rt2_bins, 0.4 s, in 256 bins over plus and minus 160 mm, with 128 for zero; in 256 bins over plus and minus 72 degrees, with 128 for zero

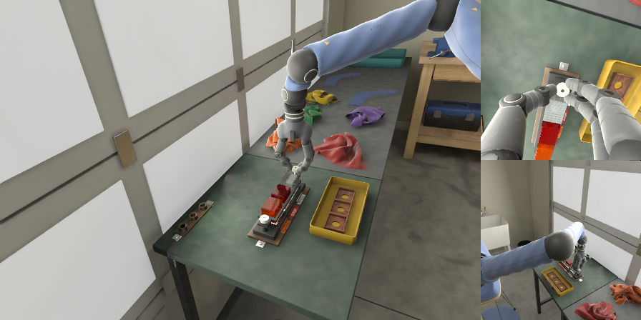R 760 -284 902, -1 -1 -100, -96 -28 1, 12, tips 0 -18 176, 15 17 178, -15 17 178. Base. Camera 373 521 1465, 52 -68 -51, -82 -57 -9

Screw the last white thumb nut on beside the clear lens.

0 129 129 126 128 128 128 255 128 128 128 128 128 128 128 128 128 128 128 128
